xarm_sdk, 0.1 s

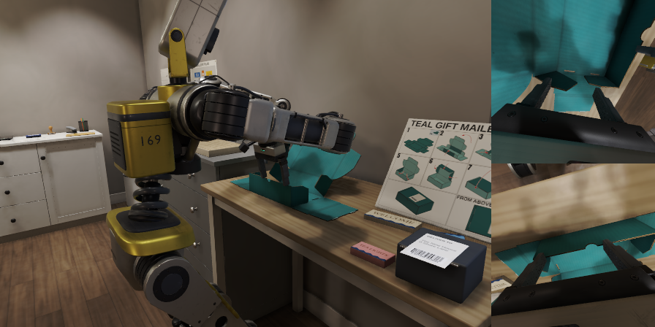R 367 49 83, 19 1 -98, -2 100 0, 109. L 485 200 98, -20 0 -98, -98 0 20, 80. Base. Camera -278 -804 386, 52 83 -23, 84 -54 -4
right.set_servo_cartesian([367.2, 48.8, 82.7, 179.8, 10.9, -178.9])
right.set_gripper_position(839)
left.set_servo_cartesian([484.6, 200.2, 98.1, 168.6, 0.2, -89.9])
left.set_gripper_position(616)
base.move(0.0, 0.0, 0.0)

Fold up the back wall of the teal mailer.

right.set_servo_cartesian([369.2, 47.7, 68.0, 179.7, 10.2, -180.0])
right.set_gripper_position(843)
left.set_servo_cartesian([458.6, 201.4, 92.0, 166.6, -0.1, -89.9])
left.set_gripper_position(585)
base.move(-0.1, 0.0, 0.0)
